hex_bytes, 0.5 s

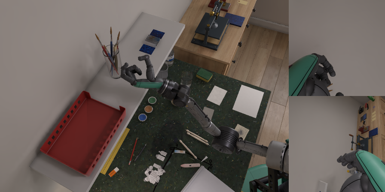R 780 637 722, -99 -7 15, 12 37 92, 96, tips 15 -12 123, 21 106 124, 4 106 125, -13 107 122, -28 104 102. L -83 660 559, -40 -60 69, 89 -9 44, 22, tips 17 -21 106, 17 -73 108, 6 -44 74, -10 -40 66, -22 -40 59. Camera 1464, -5 85 53, 100 6 0

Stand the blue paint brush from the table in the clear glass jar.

8008008048027FF80000080080080080080080080080080080080080080080080080C8027EA801800801C53800800800800800800800800800800800800800800800
